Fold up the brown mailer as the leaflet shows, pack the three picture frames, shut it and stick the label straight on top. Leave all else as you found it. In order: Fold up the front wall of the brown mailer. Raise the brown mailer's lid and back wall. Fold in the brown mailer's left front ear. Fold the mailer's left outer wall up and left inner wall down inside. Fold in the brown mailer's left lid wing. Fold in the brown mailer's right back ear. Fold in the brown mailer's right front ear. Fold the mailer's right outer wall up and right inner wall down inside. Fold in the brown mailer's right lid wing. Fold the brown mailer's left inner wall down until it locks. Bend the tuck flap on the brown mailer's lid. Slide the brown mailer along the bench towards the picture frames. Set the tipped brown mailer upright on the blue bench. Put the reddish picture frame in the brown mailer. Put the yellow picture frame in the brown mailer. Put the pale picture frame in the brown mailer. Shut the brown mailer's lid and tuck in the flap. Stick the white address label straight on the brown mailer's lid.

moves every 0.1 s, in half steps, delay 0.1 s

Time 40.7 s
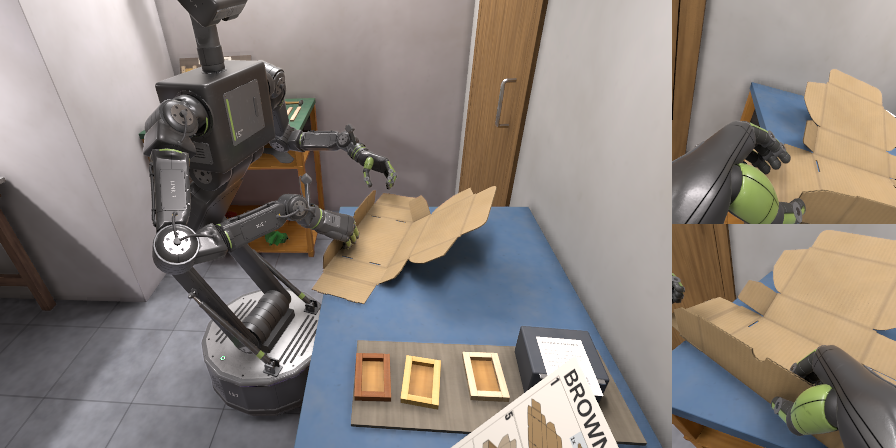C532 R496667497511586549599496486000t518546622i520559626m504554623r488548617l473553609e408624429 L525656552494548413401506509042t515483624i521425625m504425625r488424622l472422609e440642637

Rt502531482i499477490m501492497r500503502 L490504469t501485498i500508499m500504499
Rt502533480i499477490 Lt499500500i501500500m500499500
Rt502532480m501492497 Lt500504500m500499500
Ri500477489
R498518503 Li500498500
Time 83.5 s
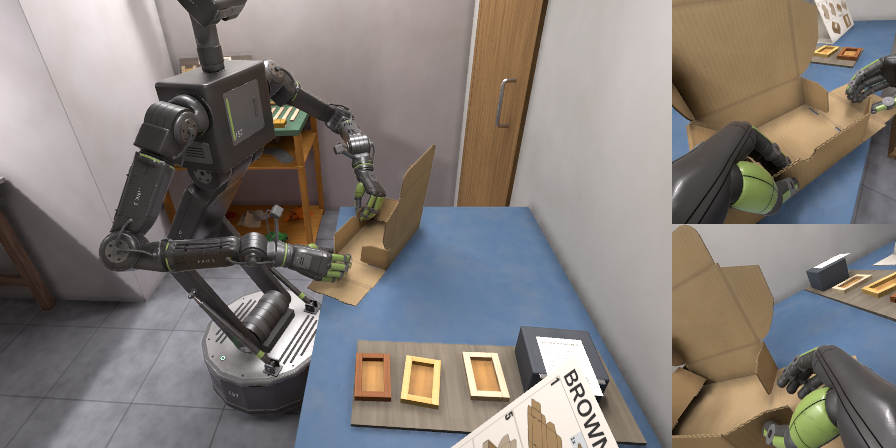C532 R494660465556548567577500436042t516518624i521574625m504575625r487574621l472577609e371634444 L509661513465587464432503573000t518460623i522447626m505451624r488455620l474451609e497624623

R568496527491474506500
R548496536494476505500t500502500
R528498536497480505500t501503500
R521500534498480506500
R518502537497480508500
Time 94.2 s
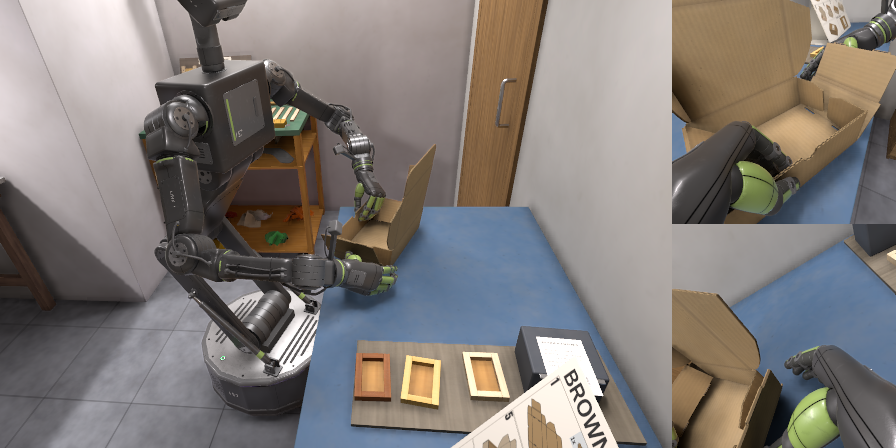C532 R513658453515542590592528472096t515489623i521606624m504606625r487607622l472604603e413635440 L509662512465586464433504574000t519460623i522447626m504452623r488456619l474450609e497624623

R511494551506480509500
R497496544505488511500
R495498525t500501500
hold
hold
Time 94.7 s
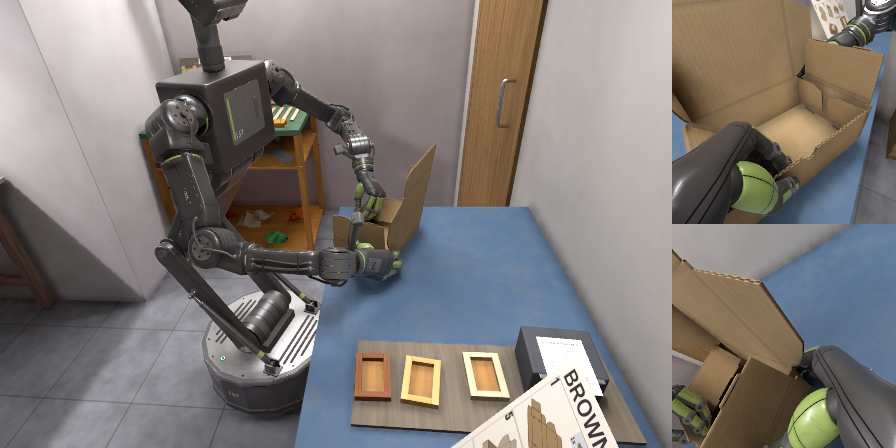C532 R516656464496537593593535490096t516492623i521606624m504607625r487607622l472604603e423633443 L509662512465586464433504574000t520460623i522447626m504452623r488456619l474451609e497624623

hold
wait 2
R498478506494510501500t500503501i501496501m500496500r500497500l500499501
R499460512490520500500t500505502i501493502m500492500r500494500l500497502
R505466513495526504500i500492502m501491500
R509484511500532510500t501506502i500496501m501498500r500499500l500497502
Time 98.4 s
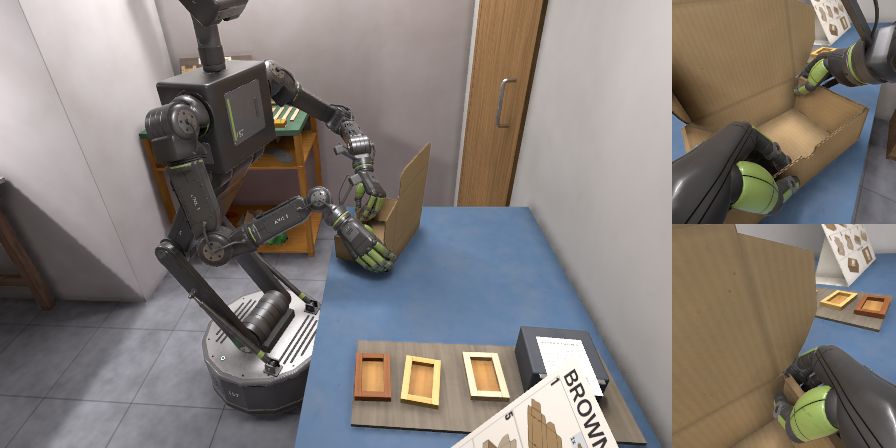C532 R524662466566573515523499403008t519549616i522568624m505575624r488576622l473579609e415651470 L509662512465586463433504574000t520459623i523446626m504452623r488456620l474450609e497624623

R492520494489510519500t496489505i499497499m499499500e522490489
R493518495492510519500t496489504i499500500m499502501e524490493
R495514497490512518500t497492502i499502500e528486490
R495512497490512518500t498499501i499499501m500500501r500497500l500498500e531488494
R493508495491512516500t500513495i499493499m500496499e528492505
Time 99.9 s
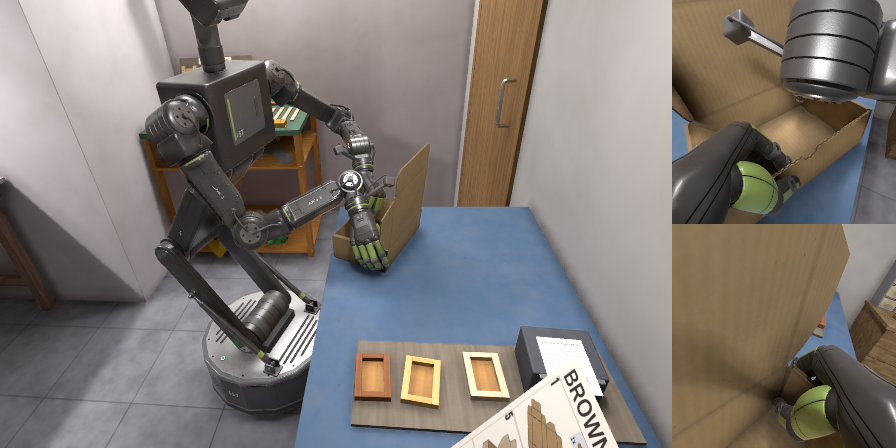C532 R521667465534591477489479403007t517544620i522567625m504566623r488563622l473566609e437644477 L509662512465586464433504575000t520459623i523447626m504451623r488456620l474450609e497624623

hold
Rt505524487i498475491m500492497r500499500l500499500
hold
Rm500491497
Ri497476490m500492497r500498500l499498500
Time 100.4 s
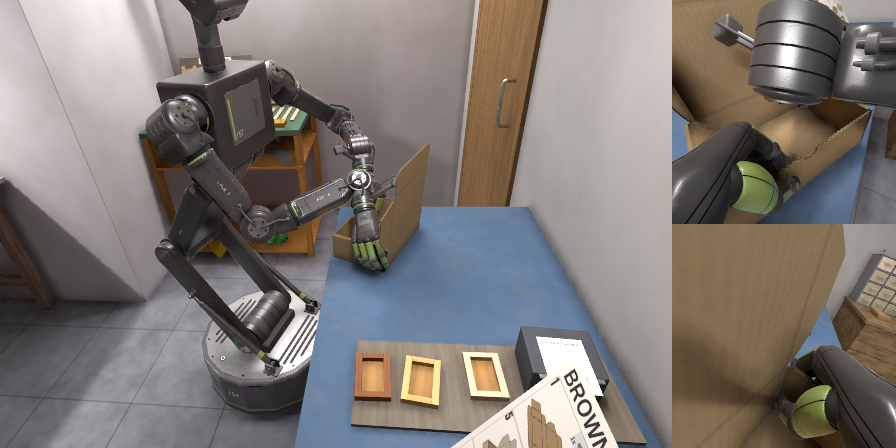C532 R521667464530591472480478405001t517548619i523564625m504564623r488563622l473565609e440642480 L509662512465586464433504575000t520459623i523447626m504451623r488456620l474450609e497624623

hold
R494502501
Rt506521489i500477491l500499500
R488508499495502494500t506514494i501481494m501494498
R486514495487504484500t506509497i501484495m501496499
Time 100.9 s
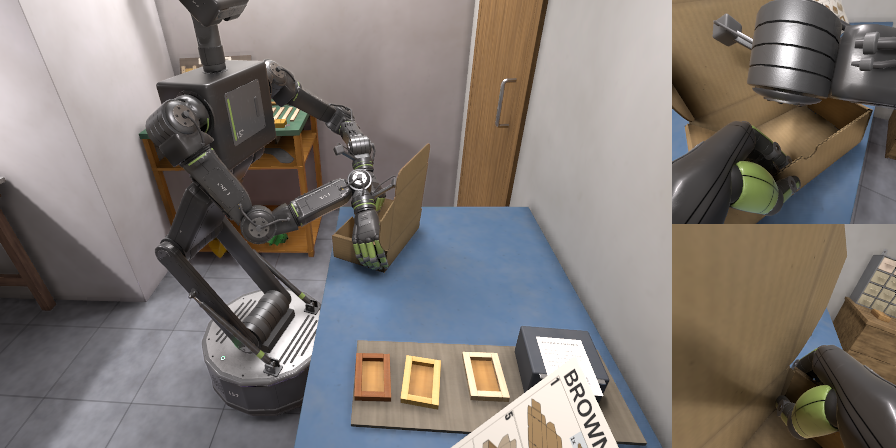C532 R522667464530591472480477405001t515548619i519564625m503563623r488561622l472563609e440642480 L509662512465586464433504575000t520459623i523447626m504451623r488456620l474450609e497624623

R486520495483502479500t504505499i500486496m501497499
R487524494483498479500t504503499i498487496m500498499
R489524495490498486500t501506498i498489497m500501501e475512487
R489526495495498489500t501506498i499490497
Rt501505498
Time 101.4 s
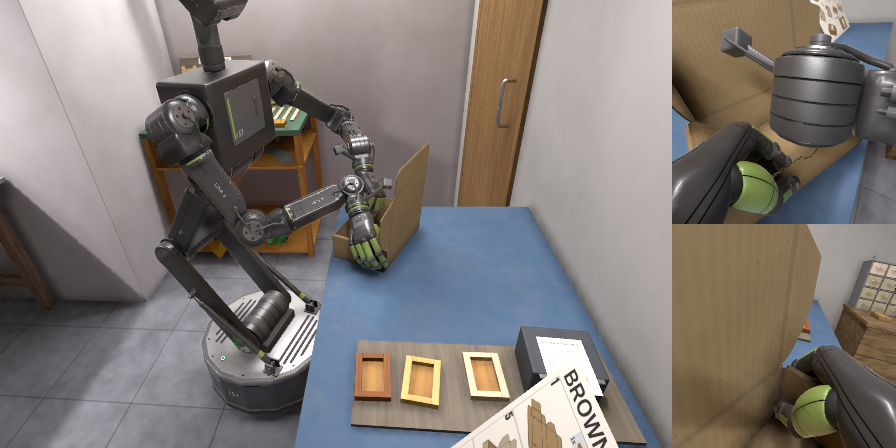C532 R521666464541583463478470407004t515545621i521565626m504563623r488561622l473563609e436644479 L509662513465586463433504575000t521459623i523446626m504451623r488455620l474450609e497624623

R489526495495500489500t501504498i499490497m500501500
hold
hold
R492534494t501503499i499491497
R493540495
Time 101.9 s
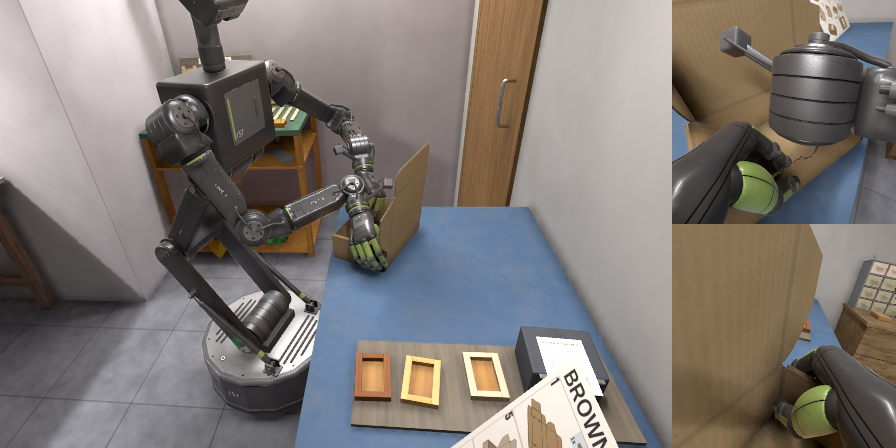C532 R521666464540584463478470407005t516545621i521565626m504565624r488561622l473563609e437644478 L509662513465586464433504574000t520459623i523446626m504451623r488455620l474450609e497624623

R492542494
Rt501502500i499491498m500501500
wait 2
R493538493t500501500i500495499
Rt500500499i500499500m500499500
R493536493t500498500i500502500m500502500r500502500l500502500
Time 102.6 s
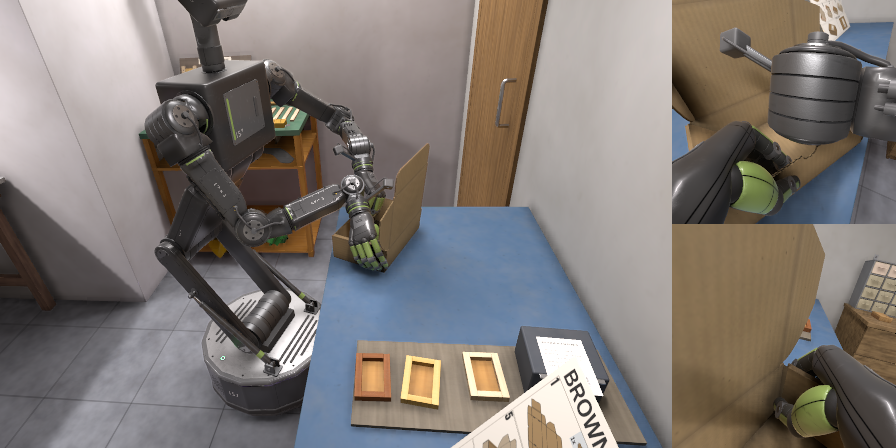C532 R521667464540584464479470407005t516546621i522566626m504566624r488561622l472562609e437644478 L509662513465586463433505574000t520459623i523446626m504451623r488455620l474450609e497624623

R492532494t500499500i500500499m500501500r500501500l500501500
R483514496499498484500t500498500i500501499m500503500r500503500l500503500
R471492500503494485500t499496500i500503499m500504500r500504500l500504500
R463470501505488486500t499477502i499510499m500511500r500510500l500511500 L498530503507504505500
R464450502505478486500t498473502i499509500m500507501r500511500l500511500 L498532503508508506500
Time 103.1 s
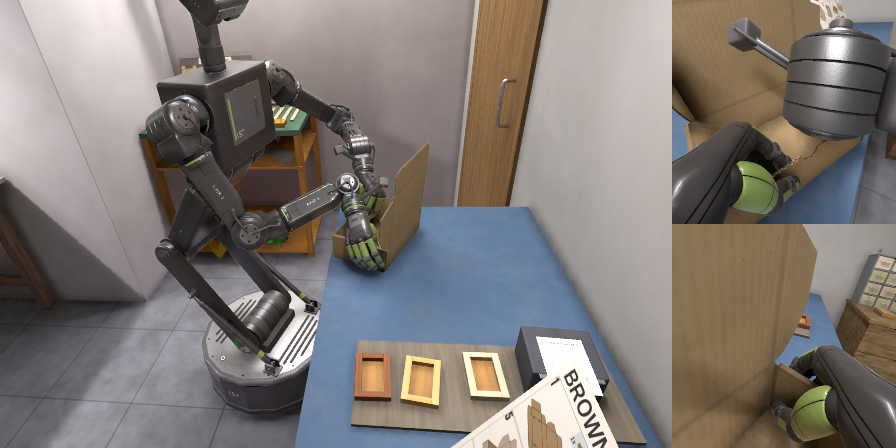C532 R518665465542585468480474405016t516539622i522570625m504570624r488565622l473567609e434646477 L509662512465586464434504575000t521459623i523446626m504451623r488455620l474450609e497624623

R466440501507472486500t499476502i499504500m500503501r500509500l500509500e448508452 L498532503508506506500
R466440493510472485500t500492501i500499500e447504447
R470446472515476481500t500501500i500498500 L495532504
R477456448519480476500t500504500
R486472418520484475500i500499500
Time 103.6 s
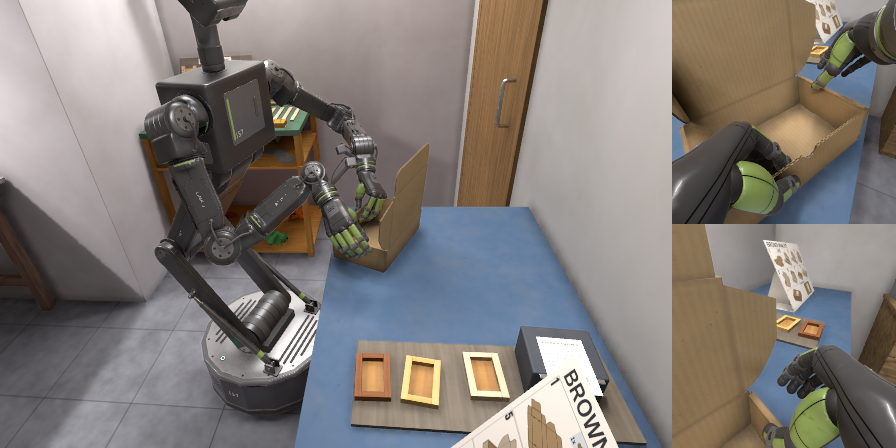C532 R509650462559580489500486401044t515517624i521576625m504575625r488576622l473578609e420648465 L509662512462586466436503577000t521459623i523446626m504452623r488456620l474450609e498623622

R498486397518486474500e422480430
R517486398516484472500e441470430
R538482409514480476500m500501500e466468440
R565476426509476480500e501466450
R582470444504472481500
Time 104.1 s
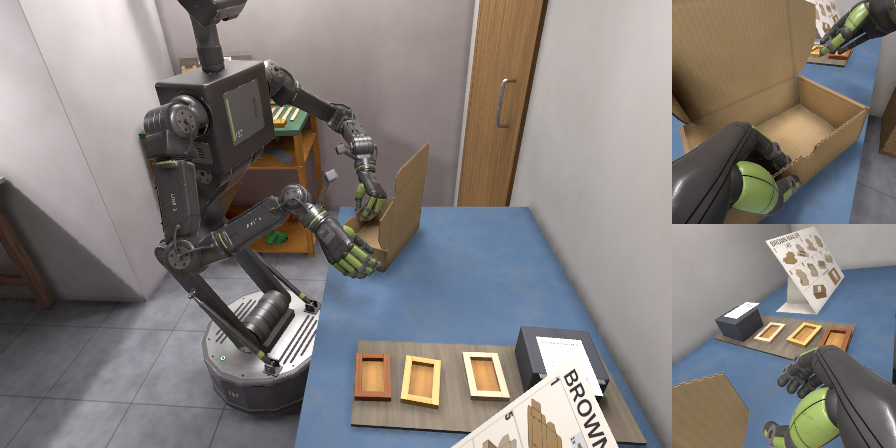C532 R516643437577563514517500402042t515518624i521575625m504576625r488576622l473578609e405640445 L509662512462586466436503577000t521459623i522446626m504452623r488456620l474450609e498623623

R565470494503470485500
R535474541502470489500
R502486557501476496500
R477498552501484498500
R464504548500488500500e465500495
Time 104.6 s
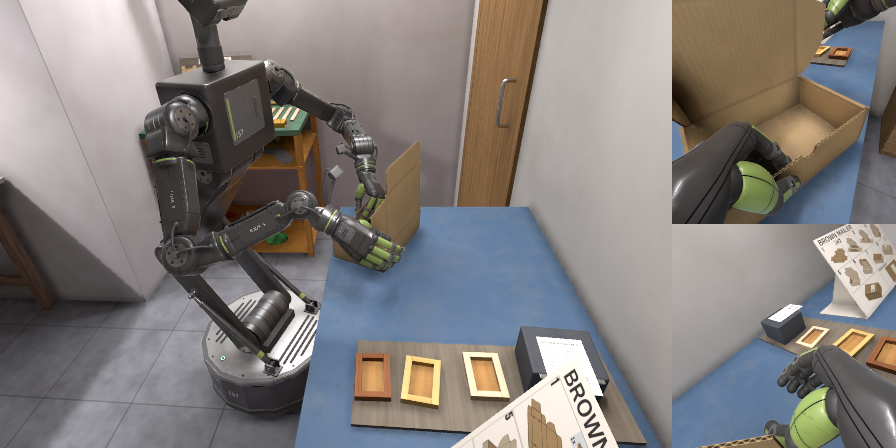C532 R522638445576556533540500408041t514520624i521575625m504576625r488576622l473578609e405637441 L509662512462586466436503577000t521459623i522446626m504452623r488456619l474450609e498623622

R466506550500486500500t501498501
R479508559500480500500
R493508563499472502500t501497500
R514506551499466502500
R529504532500462500500t501497500r500497500l500497500
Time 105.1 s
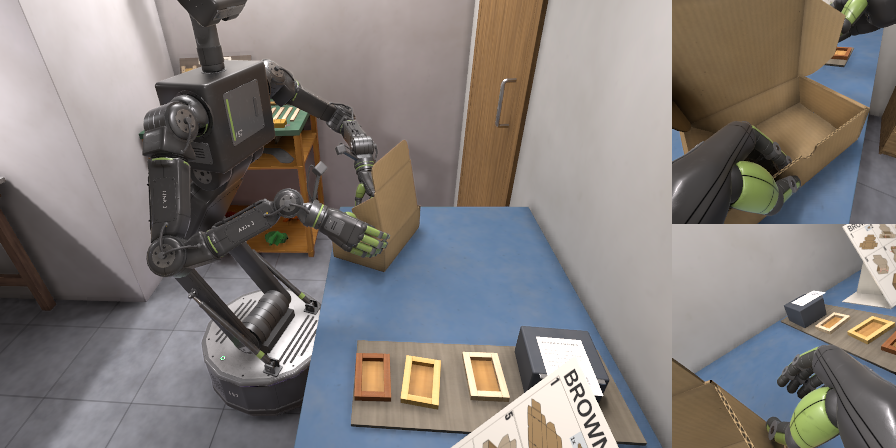C532 R517639458569556546556500417035t514525623i521575625m504576625r488576622l473578609e399636440 L509662512462586466436503577000t521459623i522446626m504452623r488456619l474451609e498623623

R535502524500462500500t502500501i500497500m500499500
R532500524500462500500t503509499i500493499m500496499r500495500l500495500
R534500525500464500500t504522494i500487497m500493498
R534500525500470500500t505526491i499485496m500491498r500496500l500496500
R529500525500482500500t504514495i499492498m500495499
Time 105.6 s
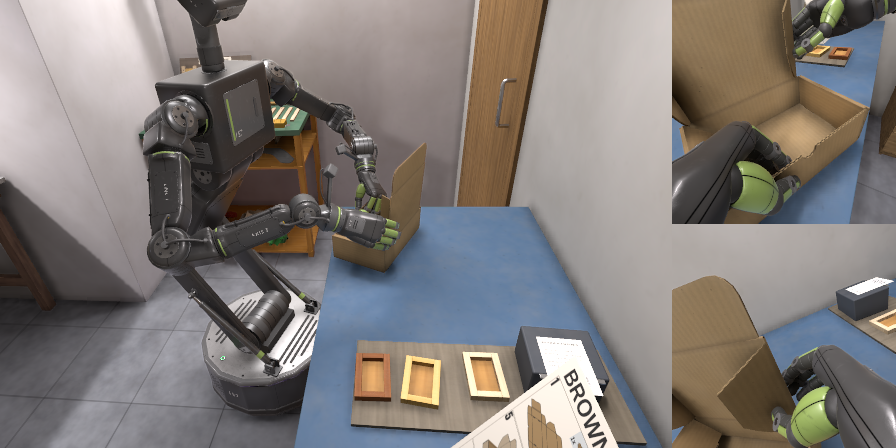C532 R524640466549556567581500441014t514539620i521566624m504570624r488570622l473573609e406626430 L509662512462586466436503577000t521459623i522446626m504452623r488456619l474451609e498623623

R523498523t503508498i500492499m500495500r500496500l500495500
R518498520i500492499m500496500r500496500
Ri500493499m500498500r500498500
R492502483498504503500t501502499i500498499m500501500r500501500l500502500e488488489
R471506451494506505500t500500499i500502499m500504500r500504500l500504500
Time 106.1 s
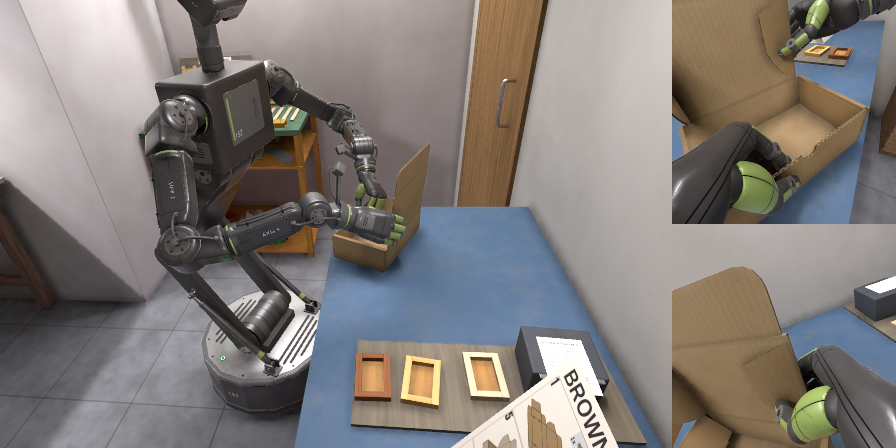C532 R527640469546556569583500445004t515544619i520562624m504564623r488566622l473567609e412625431 L509662512462586466436503577000t521459623i522446626m504452623r488456619l474451609e498623623

R456508426491508506500t499498499i500504499m500506500r500506500l500506500
R453508424494508505500t499497500i500506500m500507500r500507500l500507500
R471502454t500485504i500508502m500506501r500507500l500506500
R491500484499502502500t500481505i500507502
Rt500483504i500505501m500503501
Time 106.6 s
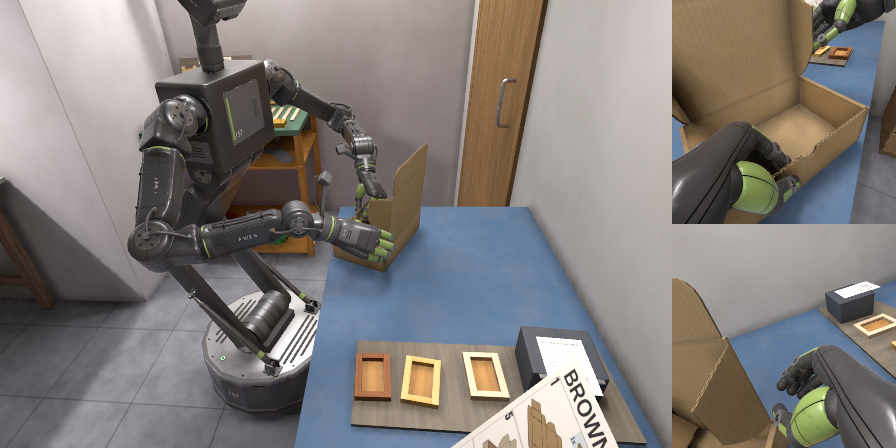C532 R518641455547561564580500441022t515535621i520571624m504573624r488575622l473577609e401617424 L509662512462586466436503577000t521459623i522446626m504452623r488456619l474450609e498623623

Rt500489502m500502501
Rt500494501i500502500
Rt501496501l499501500
R502502497
R502504497
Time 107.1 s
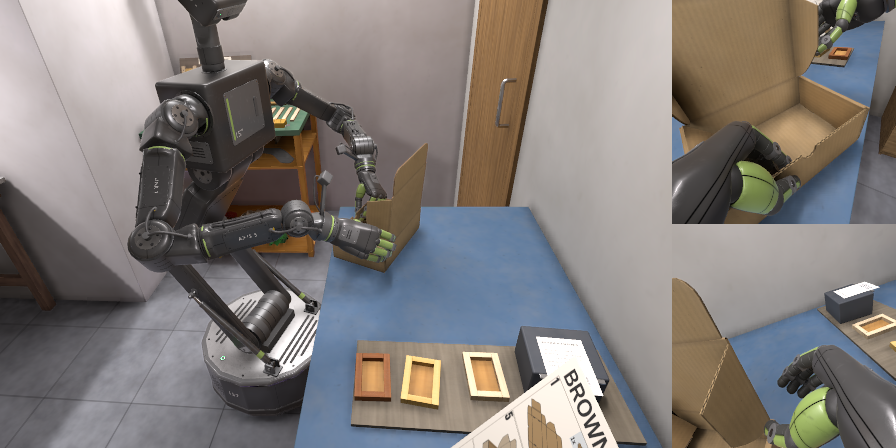C532 R518641454547561563580500440041t515519624i521575625m504575625r488576622l473578609e401617424 L509662512462586466436503577000t521459623i522446626m504452623r488456619l474450609e498623622

hold
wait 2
L495524504t499479490i498514494m501504498r500501500l499500500
L495518504t500498500i500501500m500501500r500501500l499500500
L495512504t500502500i500498500m500498500r500498500l500498500
R500498500 L495504504t500504500i500497500m499496500r500495500l499496500
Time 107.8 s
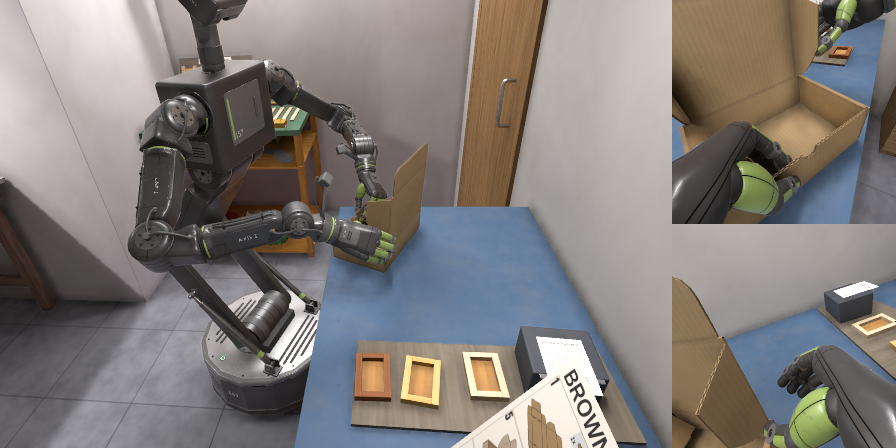C532 R518642454547561563580500440041t515518625i521575625m504575625r488576622l472578609e401618424 L509662512462586466436502577000t521460623i523445626m504451623r488456620l475451609e498623622

L493492503t498509500i499491499m499489500r499486500l498485501
R495496504t500506499i500496500m500495500r500494500l500496500 L496480502t495523501i499481499m499473502r499471501l499470500
R480498515496496502500 L497466501t495531501i500466497m501472502r500468502l502465499
R463500526492494504500t500505500m500495500l500496500 L498454499t496530501i499469499m501473502r500469502l501462492e517480500
R455500530491492506500t500503500i501500500m500499500l500497500 L498448499i499482500m501480500r500483501l501472490
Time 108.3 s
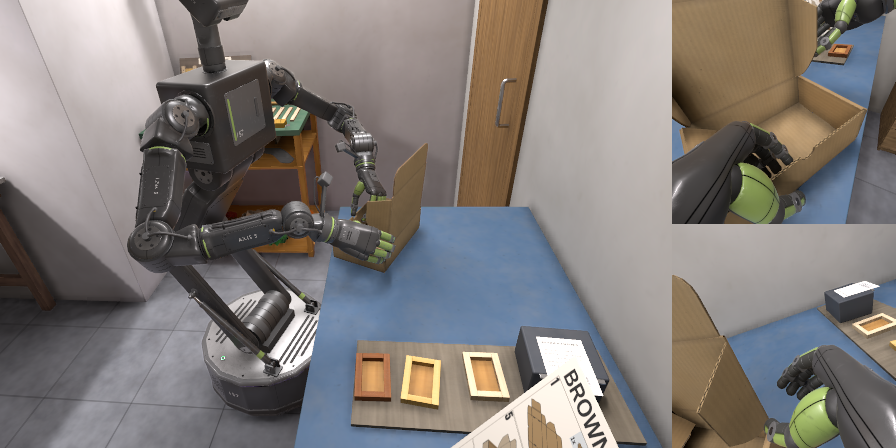C532 R517642455546562563581500441034t515523624i520572625m504571625r488572622l472575609e400617424 L508659513461586468436500577042t518482625i523423626m503426625r487428621l474421610e499622622

R454500532491492506500t501515497i500493499m500497499 L497448501r500490500l498492498
R454500532492492504500t500505499i500498500m500498500 L501452503499494502500t499502499r500493499l499504503
R454502532492492504500t501513496i500493499m500495499 L508460506499486504500i499501500
R454500532492492504500t499491502i500502501m500501501 L515466510500476510500l499504502
R456500533491492506500 L520472514500468514500l499502501
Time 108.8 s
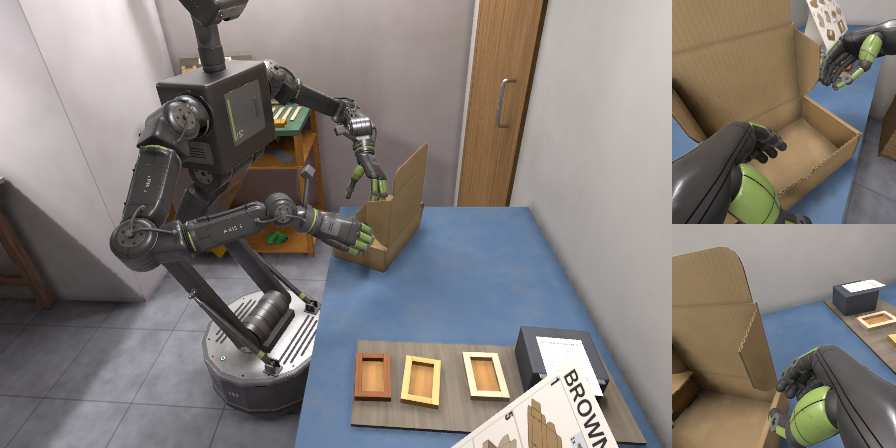C532 R505643463539569561585499447018t516534622i521567624m504567625r488570622l472572609e393614422 L509647513462586466432499574079t515500624i521405625m504406625r488406622l473402606e502617623

R464500536491492506500 L521476515500464514500
R473502540491492506500 L521476515501462513500
R484502545491492506500t500499500 L523478516501464513500
R493502549489490505500 L527480521498464513500
R502500554487490505500e542522509 L532486527496464517500
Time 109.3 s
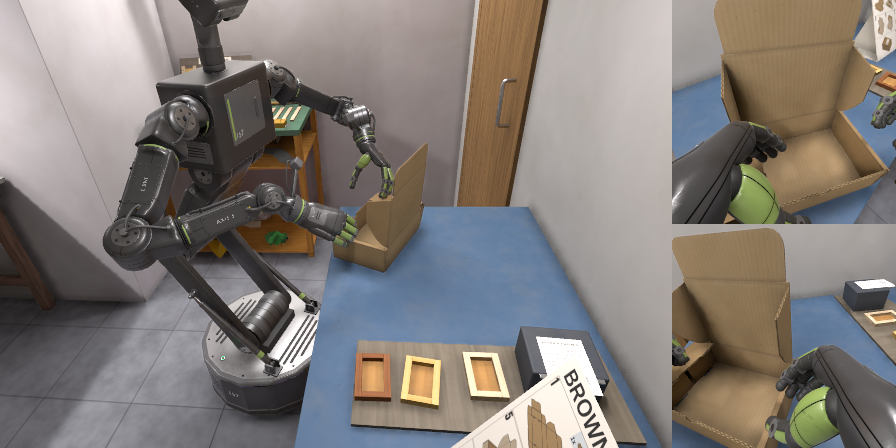C532 R496643472531576557588500453030t515524625i521569625m504569626r488570622l472572609e391614422 L515640516464581454413489548079t515500624i521406625m504406625r488405621l472404607e502617624

R505502557488490507500 L538494533493466517500
R508502556488492507500 L543498537493468517500
R508504556487492505500 L543500539490468518500
R508502556487490505500 L542500538490466518500
R505502552489492505500 L540500537493468517500
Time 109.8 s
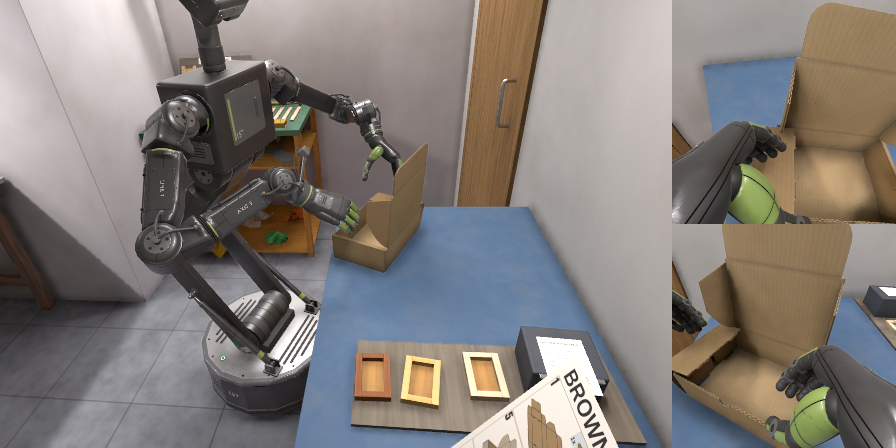C532 R497645487522584550592500461030t515524624i521569625m504569626r488570622l472572609e404621427 L526638524469573439405476520079t515500624i521406625m504406625r488405621l472404607e498616630

R502500533493496503500 L525498524496480509500
hold
L497498498500500500500
L497498498
hold
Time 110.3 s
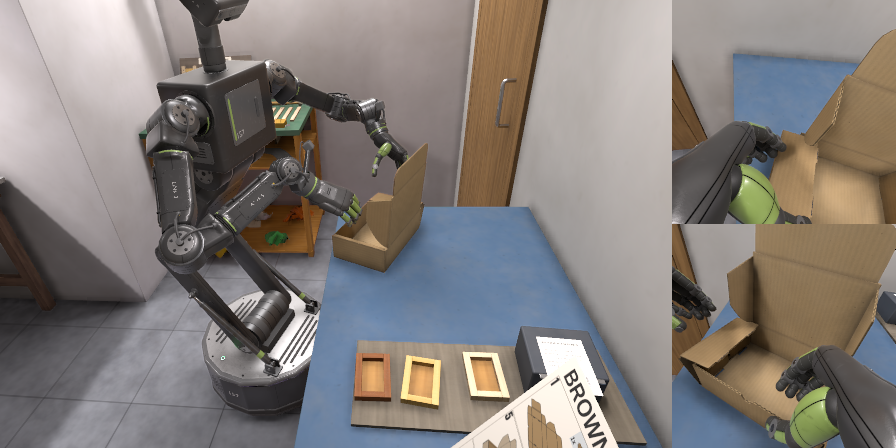C532 R498645494518587547593500464030t515524624i521569625m504569626r488570622l472572609e411625430 L532638529473568432405469506079t515500624i521406625m504406625r488405621l472404607e497616633

hold
hold
R497498501
R496498502 L496496499
hold
hold
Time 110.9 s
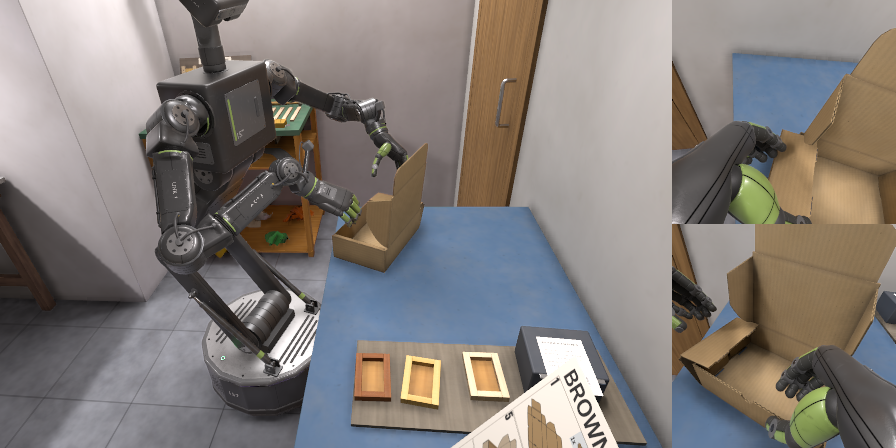C532 R498645494518587547593500464030t515524624i521569625m504569626r488570622l472572609e411625430 L532638528473568432405469506079t515500624i521406625m504406625r488405621l472404607e497616633

hold
R499514504498498499500 L514514500495488507500
R500530507498498496500 L530528501492476512500
R500538510 L538534502490472515500e493518493
R500536510498500496500t500505500i500495500m500494500r500494500l500495500 L534532499488472514500e492518490
R501534506 L528534495489474512500
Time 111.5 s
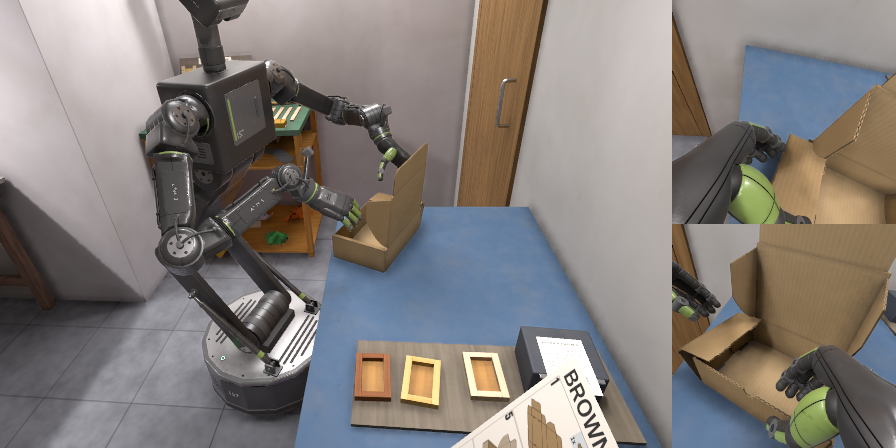C532 R498651495519587546594498465030t515524624i521569625m504569626r488570622l472572609e409627432 L537643528478563426408462495079t515500624i521406625m504406625r488405621l472404607e496619632

R499532502t500505500i500495500m500494500r500494500l500495500 L522536489492474509500
R498532499t500505500i500495500m500494500r500494500l500494500 L516536484491474506500
R499530497t500504500i500495500m500494500r500494500l500494500 L510534482492476504500
R500516500t500504500i500495500m500494500r500494499l500494500 L503520488495486504500
Rt500505500i500494500m500494500r500494499l500494500
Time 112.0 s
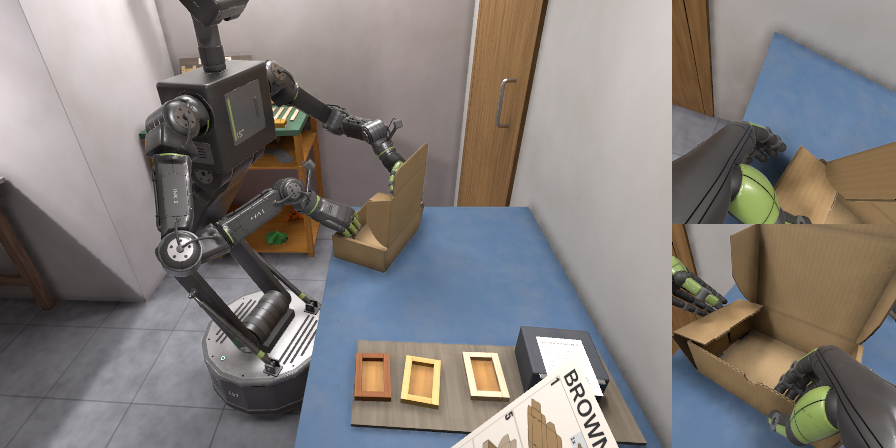C532 R499660496520587545594497465013t515532624i521561626m504559626r488561622l473563610e406631435 L544653525492555417414454478079t515500624i521406625m504406625r488405621l472404607e492627627

Rt500505500i500494500m500494500r500495500l500494500
Rt500505500i500494500m500495500r500496500l500494500
R497500498t500505500i500494500r500496500l500495500
Rt500501499i500498499m500499499r500494500l499494500
Rt502516494i499490496m500495497r500494500l499494500
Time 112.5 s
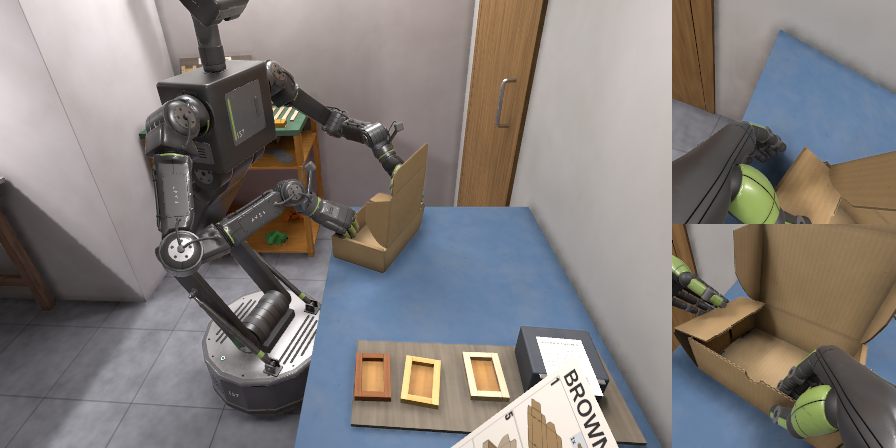C532 R499661496520587545594497466001t515537625i521554627m504552626r488553622l473555610e407631435 L544654524493554416415452476079t515500624i521406625m504406625r488405621l472404607e492628626

Rt504531485i499483491m501491495l499496500
Rt505539477i498477488m501489494
hold
Rl498500500 L498498499
R499506502498494503500t504537478i496477488 L500500493
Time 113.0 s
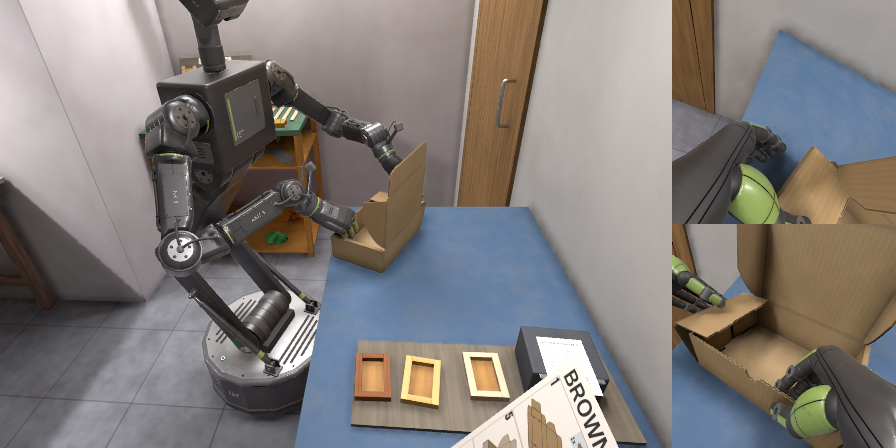C532 R499661495519587545594497466000t517540624i523553625m503549625r488547622l474550610e406631435 L544654524493554416415453477079t515500624i521406625m504406625r488405621l472404607e492628626

R503514499495488507500 L500500486
R504520498494486508500 L501500481500502500500
R502526497492488509500 L501500481501502498500
R502526497492492509500i497478489l500499499 L497502479
R501526496495496507500 L492504473501500496500
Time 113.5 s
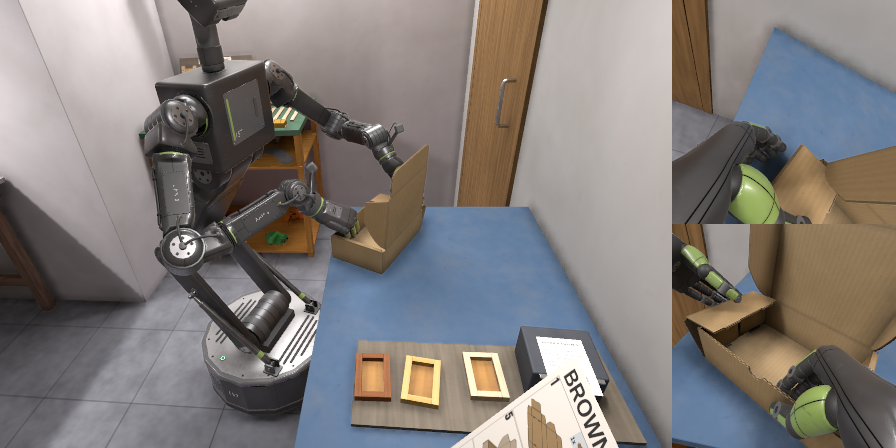C532 R499661495512590542597499475000t518540624i522553625m503548624r488547622l472550610e411628433 L544654520493554416415453477079t515500624i521406625m504406625r488405621l472404607e493629621

L488504472502498494500
L485504473503496492500t500497501r500503500l500502501
L482504473503496488500t500492501i500504501m500502500r500506500l500505502
R501526498 L481506475506496485500t500485501i500508501m500504500
L488508482512494482500t500493500i500505501m500502500
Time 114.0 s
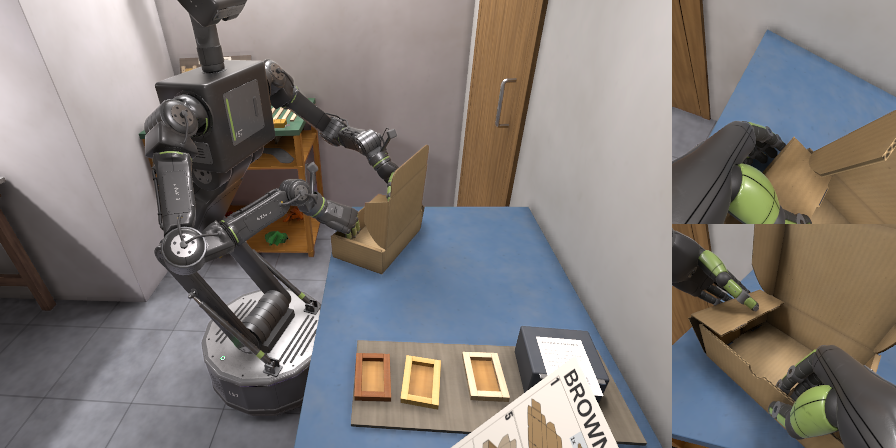C532 R499662495511590542597500476000t518540624i522553625m503548624r488547622l472549609e411628433 L541655514498556417412460475076t515497625i521405625m504406625r488408621l472406608e491633616

L498512489519494479500t500496500i500504500m500502500r500503500l500502501e501508477
L505514493522496479500t500498500i500505500m500502500r500504500l500503501
L506516495522496481500m500503500l500503500
L505510496515496489500t500497500i500504500m500503500r500503500l500503500
Lt500497499i500504500m500503500r500503500l500502499
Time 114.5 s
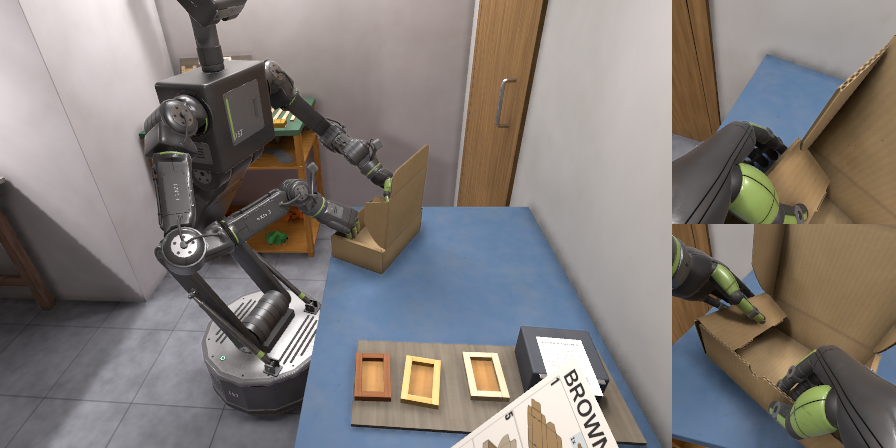C532 R499662495511590542597500476000t518540624i522553625m503548624r488547622l472549609e411628433 L540658512513568428408482466062t516488625i521412626m504410625r488414621l472413610e491636610

Lt500496499m500503500l500500499
Li500504500m500503500r500503500l499500498
Lt499496500i500505500m500503500r500503500l499500498
Lt499496500i500506500m500503500r500503500l499501498
L504502498m500503500r500503500l500501499
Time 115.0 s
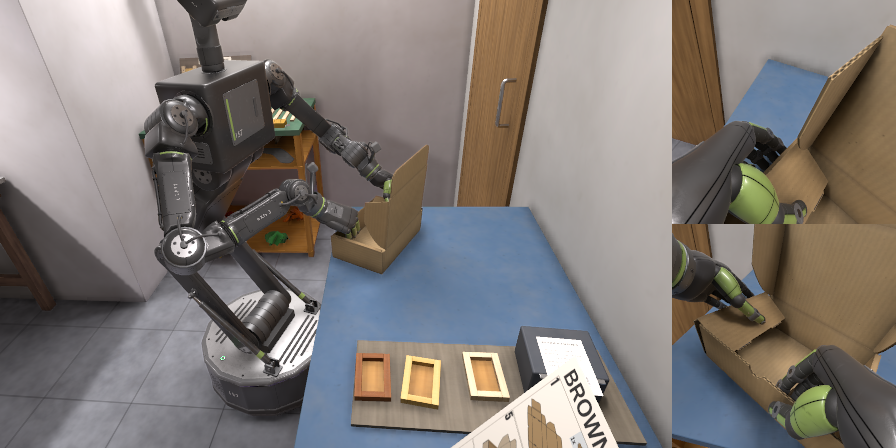C532 R499662495511590542597500476000t518540624i522553625m503548624r488547622l472549609e411628433 L540658512515569430408484464055t516485624i521414626m504415625r488418621l473418610e491636609

L507504497r500503500l500502500
Lt499499500
Lr500502500
Lt499500500l500501500
Lt500501500i500502500
L504504498504500498500i500501500
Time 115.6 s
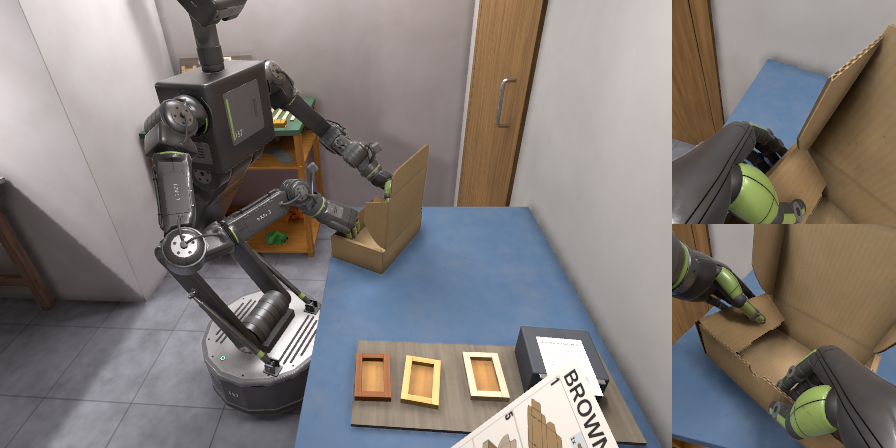C532 R499662495511590542597500476000t518540624i522553625m503548624r488547622l472549609e411628433 L540659511515569430408484464051t515484625i521417626m504418625r488423621l472420609e491636608

L505510496515498493500t500499500
L509516494522496489500t499500500i500499500m500505500r500505500l500505500
L511518495527494489500
L512518496527492492500m500505500r500505500l500505500
L511516498526490494500m500505500r500505500l500505500
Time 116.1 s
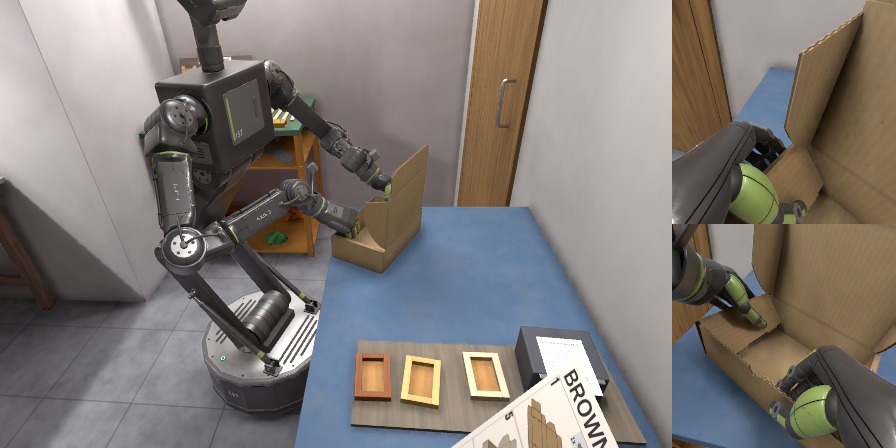C532 R499662495511590542597500476000t519540624i522553625m503548624r488547622l472549609e411628433 L542662511523579443408498460051t515485625i521416626m504422625r488427621l472425609e492636601

L509516497525490495500m500505500r500505500l500505500e512494462
L509514497522490496500m500505500r500505500l500505500
L509510497518488495500m500505500r500505500l500505500
L507508497516486494500t500499500m500505500r500505500l500505500
L507506497515486493500m500505500r500505500l500505500
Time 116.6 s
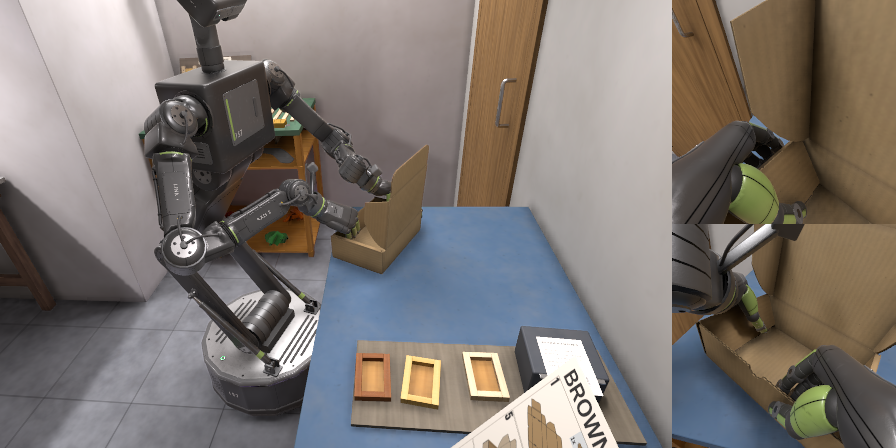C532 R499662495511590543597500476000t519540624i522553625m503548624r488547622l472549609e411628433 L544665511531587461412510453048t515486625i521416626m504429625r488434621l472432609e494636593

L507504497512486493500m500505500r500505500l500505500
L507504497511486495500m500505500r500505500l500505500
L508502498508486496500m500505500r500505500l501505500
L508500498503486495500m500505500r500505500l501505500
L504500498502488497500m500505500r500505500l500505500
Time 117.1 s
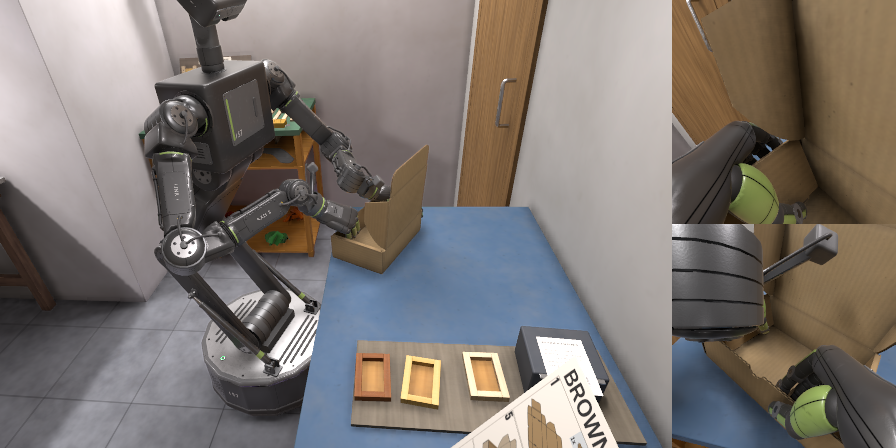C532 R499662495511590543597500476000t519540624i522553625m503548624r488547622l472549609e411628433 L545666511540588475420520444045t515487625i521416626m504437626r488442622l472440609e493635583

L501500496502490497500m500506500r500505500l500505500
Lm500506500
Lt500493500i500501500m500501499r499492500l500495500
Lt501476496i500510499m500505497r500487500l500486500
L503502499t503462489i500518498m501509495
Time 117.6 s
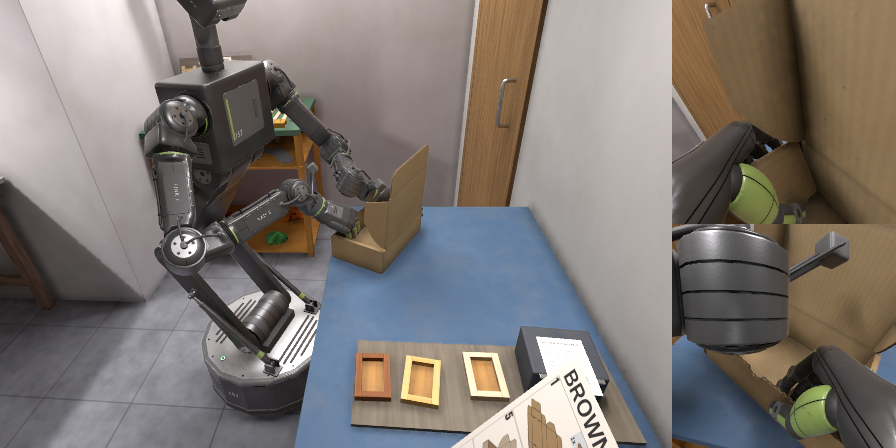C532 R499662495511590543597500476000t519540624i522553625m503548624r488547622l472549609e411628433 L545666510544587479425523438042t515486625i521416626m504442626r488446622l472445609e492635579

Lt504461485i500520496m501513493
Lt502478491m501514492
L503500499499500502500t501481493i499512497m501522491r500506498l500507500
L503498502490500508500t501481492m501525489l500508500
L505498503477500516500t501479491i500509498m502526488l500508500
